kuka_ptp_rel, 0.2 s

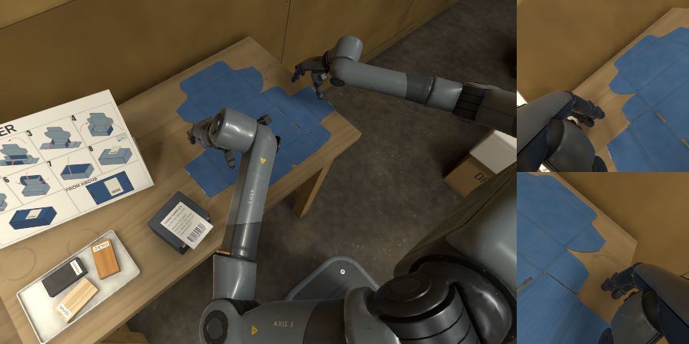R joints 34 38 -41 76 33 -56 35, 678 -247 856, -9 0 -100, 100 3 -9, 96, tips 17 -13 122, 29 106 123, 6 107 125, -18 107 121. L joints 28 44 -35 111 28 -81 50, 592 182 976, -6 0 -100, -100 -2 6, 96, tips 17 13 122, 29 -106 123, 6 -107 125, -18 -107 121. Torso joints 731. Base. Camera 199 406 1694, 34 -33 -88, -62 -78 5

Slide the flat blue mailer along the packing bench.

R: PTP_REL {A1 0.06, A2 -0.05, A3 -0.02, A4 -0.14, A5 0.03, A6 0.03, A7 -0.05}
L: PTP_REL {A1 1.58, A2 -2.91, A3 -2.33, A4 -10.16, A5 -0.70, A6 6.10, A7 -2.07}
